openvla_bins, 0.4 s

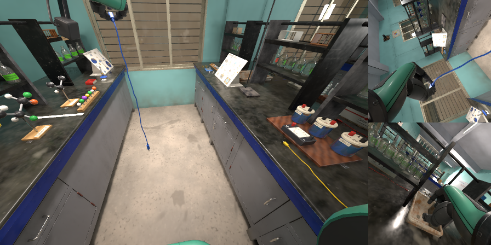R 723 183 209, 52 61 60, 85 -48 -24, 16, tips 15 25 125, 15 68 126, 7 44 74, -10 41 66, -22 40 59. L -206 -305 352, -44 -26 86, -88 29 -36, 1, tips 15 -35 124, 16 -58 125, 7 -45 64, -10 -42 57, -22 -42 52. Base. Head -8 38. Camera 559, 0 -78 -63

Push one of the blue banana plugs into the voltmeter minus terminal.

128 128 128 128 128 128 44 128 128 128 128 128 128 128 128 128 128 128 128 128 128 128 128 128 128 128 128 128 0 128 128 128 128 128 128 128 128 128 128 128 128 128 128 128 184 143 128 128 128
